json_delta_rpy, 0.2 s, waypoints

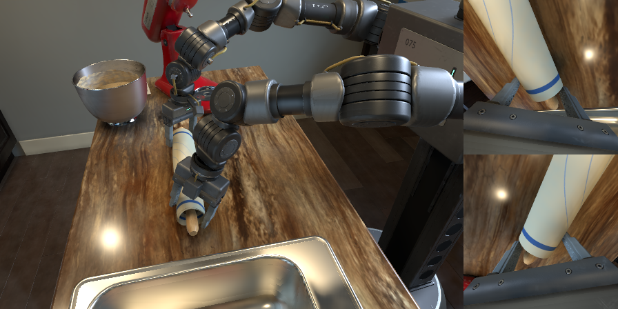R 711 -237 35, 16 -1 -99, 82 56 13, 80. L 738 69 38, 36 -4 -93, -66 69 -28, 80. Base. Camera 764 584 596, -19 -76 -62, -96 27 -3

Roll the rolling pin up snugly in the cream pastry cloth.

{"right": {"position": {"x": 6.5, "y": -0.2, "z": 0.0}, "rotation": {"roll": 0.2, "pitch": -0.4, "yaw": 0.0}}, "left": {"position": {"x": 6.6, "y": -0.6, "z": 0.1}, "rotation": {"roll": -0.1, "pitch": -0.2, "yaw": 0.0}}, "base": {"forward": 0.2, "left": 0.0, "turn_left": 0.0}}
